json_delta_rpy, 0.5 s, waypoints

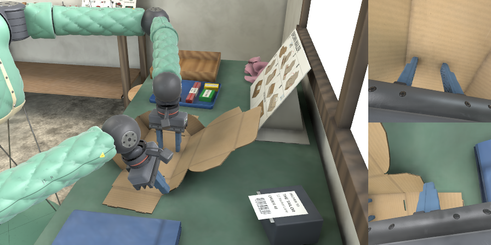R 822 -214 43, 38 25 -89, 9 -97 -24, 0. L 766 13 15, 0 0 -100, -100 1 0, 47. Base. Camera 1054 -878 650, -22 83 -51, 97 25 -1

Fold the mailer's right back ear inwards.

{"right": {"position": {"x": 44.5, "y": 27.2, "z": -10.0}, "rotation": {"roll": 7.9, "pitch": -2.5, "yaw": 3.6}}, "left": {"position": {"x": 0.1, "y": 0.2, "z": -14.0}, "rotation": {"roll": 0.0, "pitch": 0.3, "yaw": 0.0}, "grip": 0.43}, "base": {"forward": 0.1, "left": 0.2, "turn_left": 0.0}}
